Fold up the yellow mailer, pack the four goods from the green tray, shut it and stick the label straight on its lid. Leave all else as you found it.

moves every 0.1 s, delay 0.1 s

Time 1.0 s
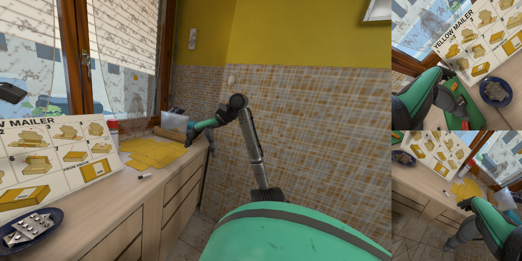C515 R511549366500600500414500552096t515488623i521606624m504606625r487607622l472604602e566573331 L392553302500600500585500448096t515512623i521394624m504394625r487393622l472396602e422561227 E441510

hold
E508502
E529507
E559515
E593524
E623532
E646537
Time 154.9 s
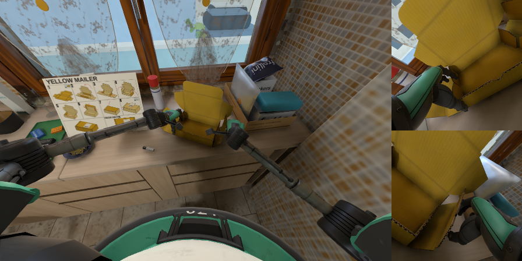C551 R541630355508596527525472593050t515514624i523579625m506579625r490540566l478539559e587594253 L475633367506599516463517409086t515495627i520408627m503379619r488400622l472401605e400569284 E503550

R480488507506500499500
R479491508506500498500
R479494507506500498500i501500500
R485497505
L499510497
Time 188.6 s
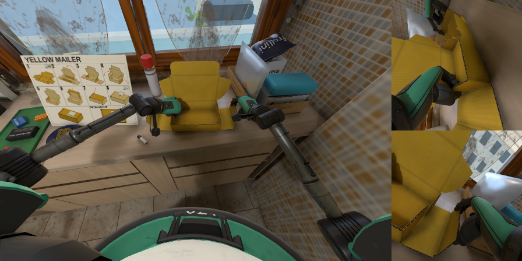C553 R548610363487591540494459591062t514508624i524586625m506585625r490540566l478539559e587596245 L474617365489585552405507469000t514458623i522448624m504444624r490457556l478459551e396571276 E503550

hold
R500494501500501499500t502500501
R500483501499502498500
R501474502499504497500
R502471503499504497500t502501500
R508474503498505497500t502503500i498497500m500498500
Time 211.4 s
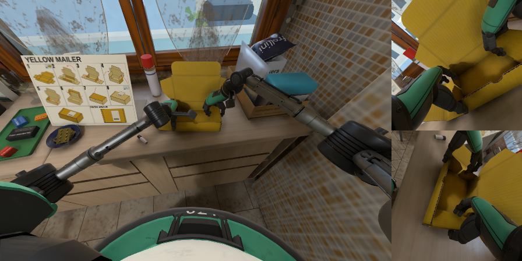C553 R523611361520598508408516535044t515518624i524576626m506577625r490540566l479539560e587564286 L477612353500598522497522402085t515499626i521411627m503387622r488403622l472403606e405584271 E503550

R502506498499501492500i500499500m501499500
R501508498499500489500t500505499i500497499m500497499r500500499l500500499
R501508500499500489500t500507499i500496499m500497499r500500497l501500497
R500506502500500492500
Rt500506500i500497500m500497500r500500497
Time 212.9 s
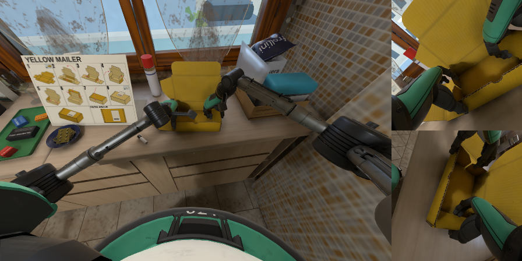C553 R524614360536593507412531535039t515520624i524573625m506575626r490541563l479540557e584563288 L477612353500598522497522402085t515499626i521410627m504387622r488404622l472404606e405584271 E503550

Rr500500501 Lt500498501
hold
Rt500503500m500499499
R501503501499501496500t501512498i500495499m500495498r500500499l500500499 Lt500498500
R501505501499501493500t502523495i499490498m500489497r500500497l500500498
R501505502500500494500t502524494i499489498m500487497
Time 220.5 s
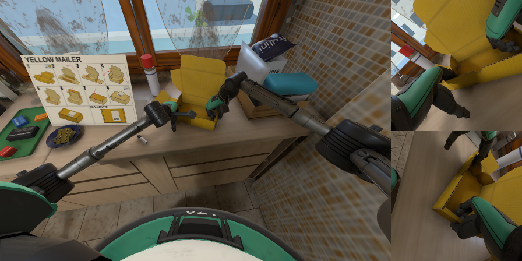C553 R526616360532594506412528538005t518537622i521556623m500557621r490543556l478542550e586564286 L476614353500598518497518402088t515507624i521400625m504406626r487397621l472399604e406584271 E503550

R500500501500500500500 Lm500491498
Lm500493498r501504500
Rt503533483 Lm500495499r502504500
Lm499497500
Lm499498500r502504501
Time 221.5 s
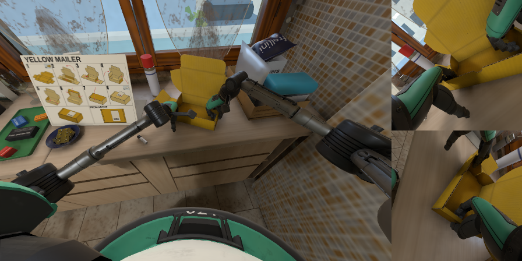C553 R526616360530595508411525538004t517537623i521556623m509557621r490543556l478542550e588565285 L476614353501598518497518402092t515506624i521400625m504398625r487399621l472399604e406584271 E503550

R501501499504500511500 Lm499501501
R501502499503500509500
R501505499502500506500 Lr503503501
R500508499 Lm499501500
R500511499
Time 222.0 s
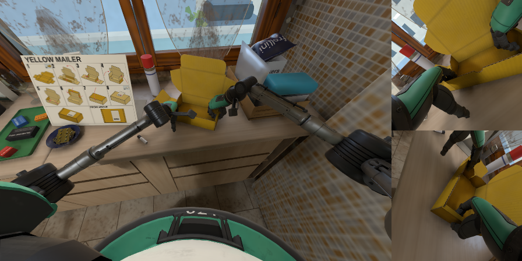C553 R526616361517598513409510539003t516537623i521555623m508555622r490544556l478542550e592567281 L476613353500598518497518402092t515506624i521400625m504398626r487399622l472399604e406584271 E503550

R500513499t501534481m497489494
R501514499t504535481i499487494m497489495
Lm498501500
R501514499
Lr503504500
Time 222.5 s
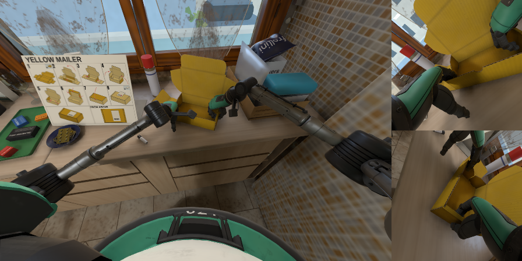C553 R526616361517598513409510539003t516536623i522554623m507555622r490544555l478542550e592567282 L476613353500598518497518402092t515506624i521400625m504399625r487399622l472399604e406584272 E503550

hold
Lm498501500
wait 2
L500494501
L500485502
L496472503
L492465505
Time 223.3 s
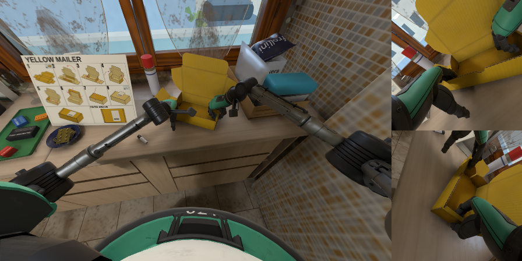C553 R526616361516598514409509539003t516536623i522554623m506555622r490544555l478542550e592567281 L476608353501598517497517402091t515506624i521400625m504401626r489401622l472399604e406583273 E503550

L492474505
Lm500499500r499498500
L499500502m501499500r498497500
hold
hold
hold
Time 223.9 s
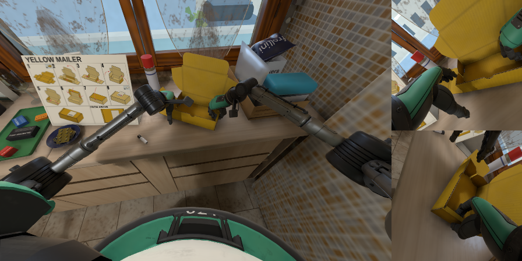C553 R526616361516598514409509539003t516536623i522554623m506555622r490544555l478542550e592567281 L474601353501598518497518402091t515506624i521400625m504400625r488400622l472399604e405581275 E503550

L499501503
L499502505
hold
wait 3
Lt500501500i501499500m500499500r499503500
Lt500503500i502497500m501497500r499522497l501513505
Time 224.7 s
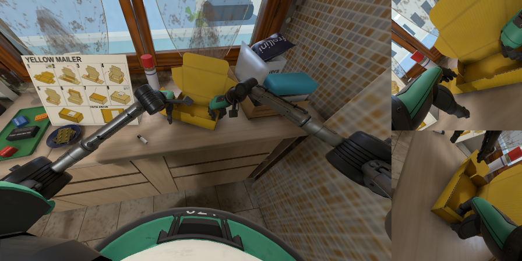C553 R526616361516598514409509539003t516536623i522554623m506555622r490544555l478542550e592567281 L474601354500598518497518402092t515507624i521400625m504400625r488400622l472399604e405581275 E503550

Lt500505499m502495500r501554476l505542501
Lt500504499i502496499m502495500r502554456l507560478
Lr503535453l505547453
Lm501498500r501510470l502520456
Lt500501500l500500477
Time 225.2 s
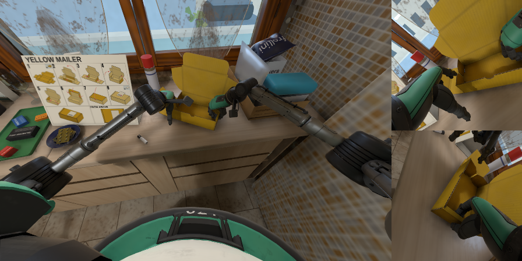C553 R526616361516598514409509539003t516536623i522554623m506555622r490544555l478542550e592567281 L474601354500598518497518402096t515512623i523395624m506394625r490460573l479463568e405581275 E503550

Lr500500497l500498492
R500512500498500500500 L500498502r500500498
R500508500497500497500 L500488502r500500498
R500505500497499495500 L499482503500502501500t500494502i500504501m500504500r500500496
R503503499497497496500 L496487504500509502500t500489502i500509501m500510500
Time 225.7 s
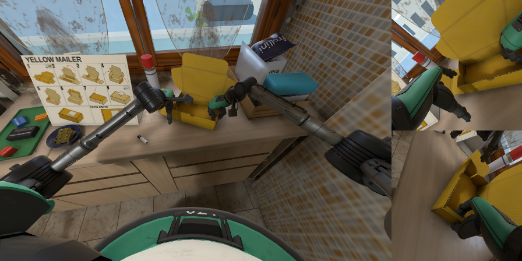C553 R526616361520597512409514539003t516536623i522554623m506555622r490544556l478542550e591567282 L474597354500598518496518402096t515512623i523395625m506394625r490460568l478461560e405580276 E503550

R507502497498495498500 L494497504499516503500t500487501i500512501m500511500
R510502495499493498500 L493501503499519504500t500489500i500512500m500511500
R511502494499491498500i499485493m499488493 L493501502499519504500t500491500i500511500m500512500
R511502495499490497500 L492501502499519504500t500490500i500511500m500512500
R511502496499490497500 L492502502499519504500t500489500i500510500m500512500
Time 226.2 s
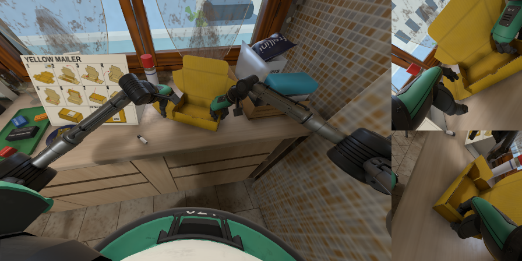C553 R530616359522597514405517526003t518537623i524556623m508556622r490544556l478542550e593565281 L470597355499599516466515407065t515494625i523414626m506413626r490460566l478461560e397575274 E503550

R510502495498490497500 L492502502499519504500t500493500i500502500m500502500l500500499
R509502495498490497500 L492502502499519504500t500502500i501500500m500501500e487485498
R507502496499491498500 L491502501500519504500t500499500i500502500m500502500
R506503497499493497500 L491502501500519504500t501491499i500506499m500507499r500499499
R504505497499496495500 L491503500499519504500t500501500i500500499m500501500r500499500l501500500
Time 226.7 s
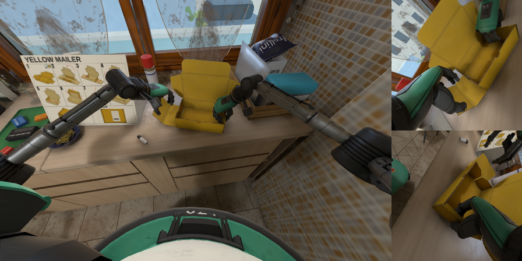C553 R534616357523596516403521512003t519537623i525556623m508556622r490544556l478542550e594564281 L466598356497599517436511424051t515487625i524420625m506420625r490460566l478461559e391568273 E503550

R501507498499498493500 L491503500499519503500t500499500i500501500m500501500
R500510499499499493500 L490503500499519503500i500499500
R501512499499500494500 L490503500499519504500
R502512499t501535481m498490495 L491505500499519504500
R502512499499500497500t502536480i496488494 L491506500499519504500
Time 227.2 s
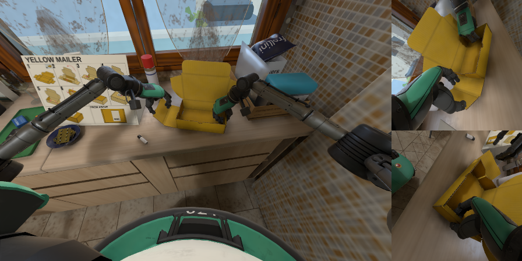C553 R534616357530594516405528511004t519536623i524555623m507555621r490544556l478542550e592564283 L461600356496599516414505449050t515486625i524421625m506421625r490459566l479461559e390565274 E503550

L490506501499519504500
L491505501499517504500
L495504501499511502500
L499502501500504501500
hold
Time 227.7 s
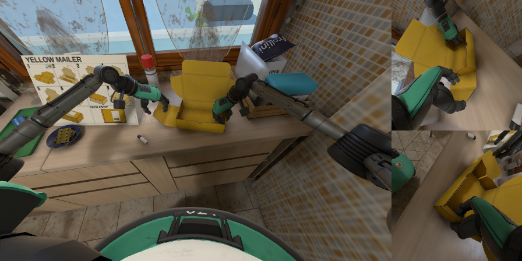C553 R534616357531594517405529511004t518536623i522555622m507555621r490544556l478542550e592564283 L457601356495598517405501470050t515486625i524421625m506421625r490459566l479461559e390564275 E503550

hold
L498502514499501500500
L497503525499503500500
L497503531500503500500
L497505529500503500500
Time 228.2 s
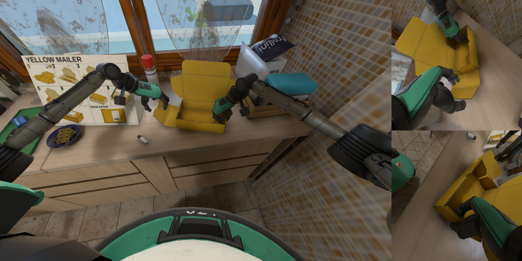C553 R534616357531594517405529511004t518536623i522555622m507555621r490544556l478542550e592564283 L457602363496599517404500473050t515486625i524421625m506421625r490459566l479461559e395565280 E503550

L498511519
L499518509500501501500
L500522503
L501522501t500497500i500502501m500503500
L506515501t500491500i500508501m500509500
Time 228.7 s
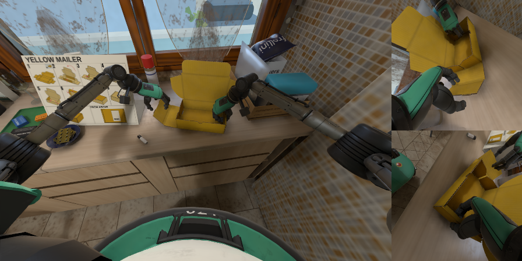C553 R534616357531594517405529511004t518536623i522555622m507555621r490544556l478542550e592564284 L456610367495598517403500474049t515485625i524421625m506421625r490459566l479461559e399568282 E503550

L510506500t500488500i500512500m500512500
L513500500t500488500i500513500m500512500
L513499500t500495499i500504499m500502499
L513499500t501485495i499506498m500505497r500500498l500500498
L511499500t503474490i498511496m499509495r500500497l500500497
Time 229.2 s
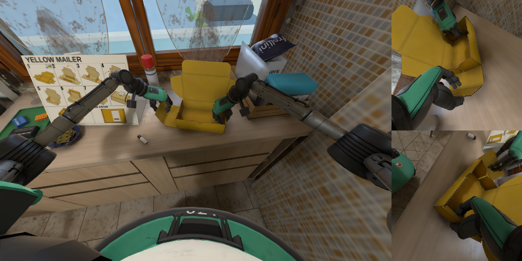C553 R534616357531594517405529511004t518536623i522555622m507555621r490544556l478542550e592564283 L462611367495598517403500474023t515472624i523434625m506433624r490460566l479461559e400569283 E503550

Lt503472489i498513496m499512495l501500497
L503501501r500500497l501499497
Lt502485494i500507498m500510497r500500497
Lt503481491i500508498m500514495l500500498
Lt504477488i499509497m500516494r500500497l500500498
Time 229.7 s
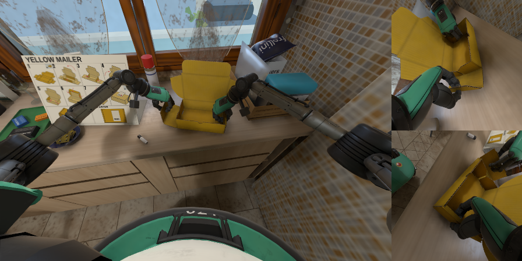C553 R534616357531594517405529511004t518536623i522555622m507555621r490544556l478542550e592564284 L463611366495598517403500475000t515458620i522446622m506439623r490460561l479460555e401569283 E503550

Lt505473486i498511496m499518492l500500498
Lt505472485i498512495m498519492r500499497l500499498
Lt505472485i498513495m498519491r500499497l500499498
Lt506471484m499521490
L499500504500499500500t510470483i498509496m504522488r500499498l500499499
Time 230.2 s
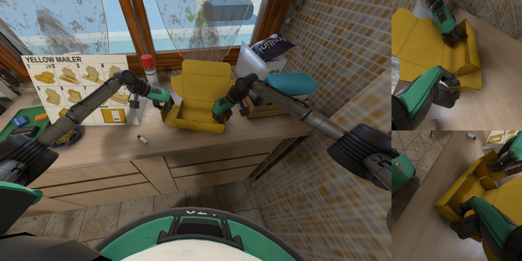C553 R533616357531594517405529511004t518536623i522555622m507555621r490544556l478542550e592564284 L463611366496598517403500475000t511458621i522449622m502439625r490459557l478459552e401569283 E503550

Li499510495
L501496503t510470483m497518490r500499499
L504491502
L507486501
L509483500t509474486i497509496m495516491r499499499
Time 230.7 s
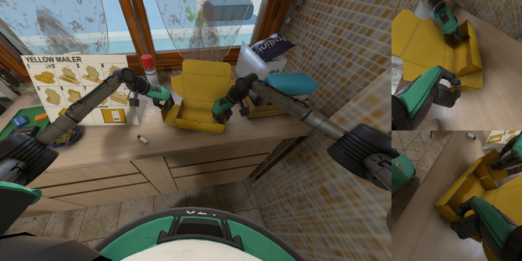C553 R534616357531594517405529511004t518536623i522555622m507555621r490544556l478542550e592564283 L465608366496598517403500475000t513457621i524449622m510442624r490458556l478458551e401568284 E503550

L514481500500500502500t509478489i497507497m495515492
L519481499501500505500t510474486i497509496m495517491
L516487499501500505500t511470482i497511494m495519489
L508494501
hold
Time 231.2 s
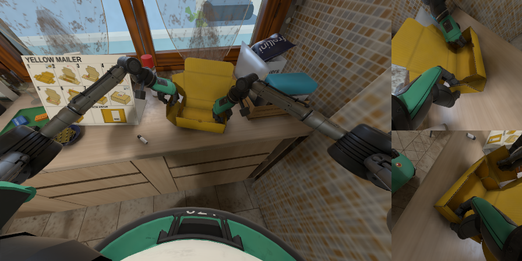C553 R533616357530594517405529511004t518536623i521555622m507555621r490544556l478542550e592564283 L471601365491598518403495475000t512457621i521448622m507442624r490457556l478458551e403566287 E503550

Lt513470482
hold
hold
L516498500501499506500
L531496497501499512500
L541496496502500515500t514470481i500511495m497520488
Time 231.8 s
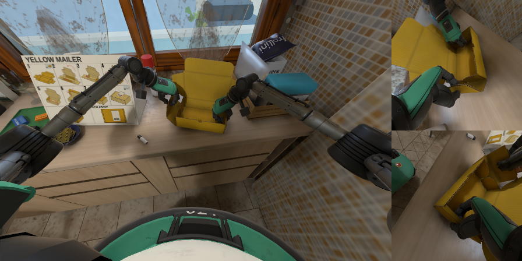C553 R534616357530594517405529511004t518536623i521555622m507555621r490544556l478542550e593564283 L474600365486597519404491474000t512457621i520448622m508442624r490457556l478458551e407566290 E503550

L536500497502500513500t511477488i500508496m497516491e525493520
L512500500501500503500t504492497i500503499m499506497
L485498504499499493500t500501500i499499500m501500500
L467499506498499486500t500502500i499499500m501500499
L464502507498500485500t501502500i499498500m501499499
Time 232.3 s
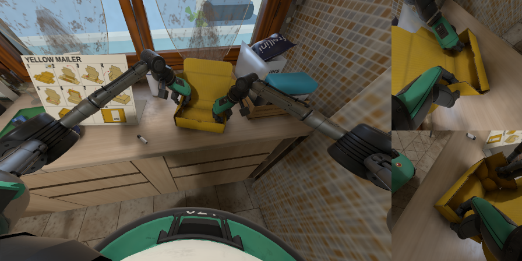C553 R533616357530594517405529511004t518536623i521555622m507555621r490544556l478542550e592564283 L479599364480596519405485474000t511458621i521447623m507440625r490457556l478458551e407565291 E503550

L470503506498500488500t501502500i499498500m501498499
L478500505498500491500t501507501i500493501m501494500r500501501l500501501
L489491503t502517503i501484502m500489501r500501502l500500503
L496482502t502515503i502486502m500491501r500501505l500501503
L501477502t502511502i503490502m499495501r500501504l501502506
